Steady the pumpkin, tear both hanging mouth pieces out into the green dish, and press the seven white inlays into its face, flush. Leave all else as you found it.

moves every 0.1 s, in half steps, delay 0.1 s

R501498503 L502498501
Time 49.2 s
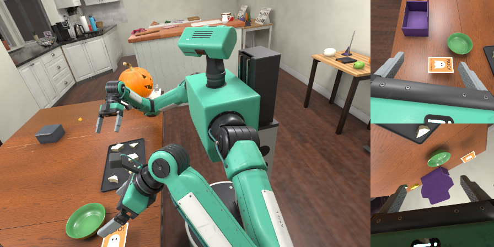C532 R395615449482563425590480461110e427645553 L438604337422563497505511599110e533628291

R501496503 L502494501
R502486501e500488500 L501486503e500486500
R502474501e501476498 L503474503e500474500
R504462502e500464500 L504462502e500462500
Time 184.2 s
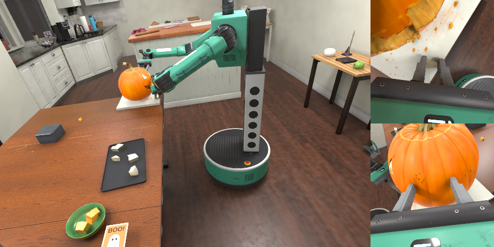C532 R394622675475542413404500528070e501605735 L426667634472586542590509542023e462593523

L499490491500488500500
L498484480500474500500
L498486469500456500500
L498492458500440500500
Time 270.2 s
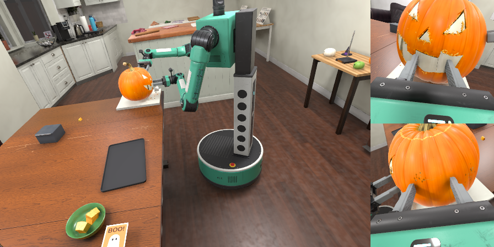C532 R395623675476542413404501527070e501604731 L420639647402499483483496598055e490653565

R520468561 L574482501498510499500e520506483
R522464570 L585464490497520497500e519502456
R517468562 L584452477495526496500e516498437
R512474542 L577444472495530496500e510492430
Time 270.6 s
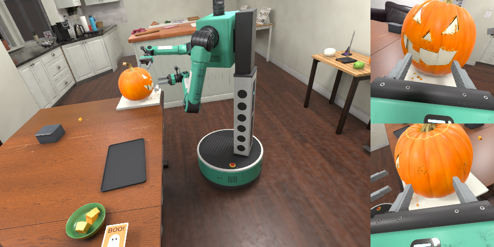C532 R398617688475542413404501528080e505602739 L436634646400501493492498600080e495653557

R508486521 L559452475495526496500
R504494506 L542466483496518498500
L521482492498508499500
hold
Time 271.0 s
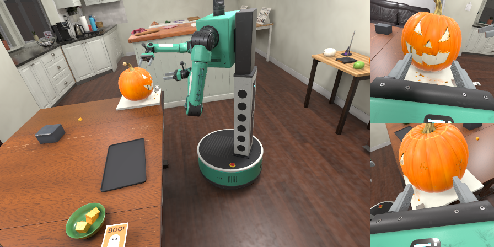C532 R399614692476542413404501527080e506601740 L446626641400504508508500600080e496652549

hold
hold
hold
hold
hold
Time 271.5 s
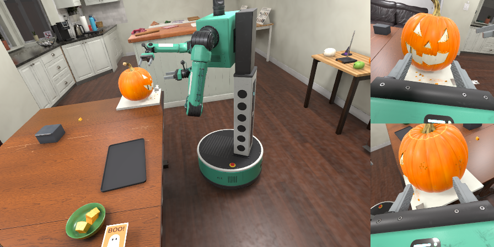C532 R399614692476542413404501527080e506601740 L447625641400504509509501600080e496652548

R502500496
hold
hold
hold
hold
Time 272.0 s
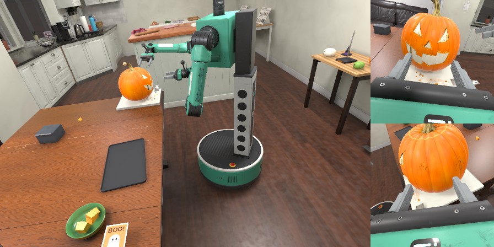C532 R399615692476542413404501527080e506601740 L447625641400504509509501600080e496652548

hold
hold
hold
hold
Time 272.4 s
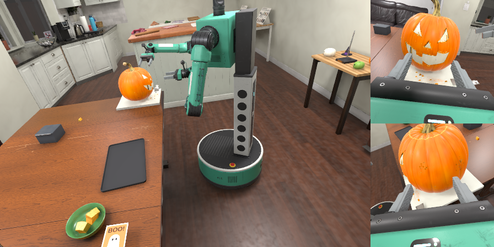C532 R399615692476542413404501527080e506601740 L447625641400504509509501600080e496652548

hold
hold
hold
hold
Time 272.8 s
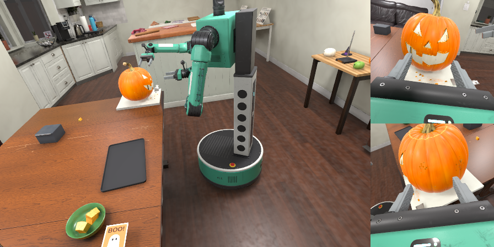C532 R399615692476542413404501527080e506601740 L447625641400504509509501600080e496652548

done
